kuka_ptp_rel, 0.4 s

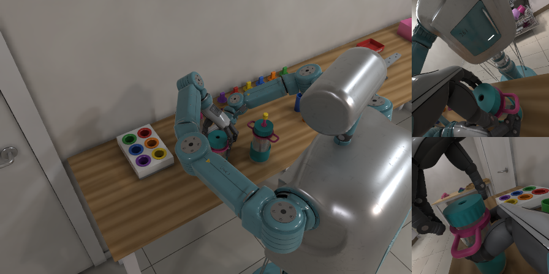R joints 82 30 -105 74 -15 46 149, 456 -8 952, -65 59 -47, 67 74 0, 59, tips 15 7 124, 21 79 125, 4 82 125. L joints 91 -2 -78 49 114 -107 -104, 456 -15 1031, 0 -1 -100, 95 33 -1, 80, tips 15 1 124, 21 -94 126, 4 -94 125. Torso joints 325. Base. Camera -84 649 1917, 47 -52 -72, -75 -67 -1

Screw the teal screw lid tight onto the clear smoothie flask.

R: PTP_REL {A1 0.24, A2 0.17, A3 -0.02, A4 0.36, A5 -0.03, A6 -0.13, A7 0.17}
R: GRIP(43.7)
L: PTP_REL {A1 -1.87, A2 11.78, A3 0.97, A4 18.13, A5 0.22, A6 17.73, A7 28.36}
L: GRIP(80.1)
SET_torso({t1 -1.4})
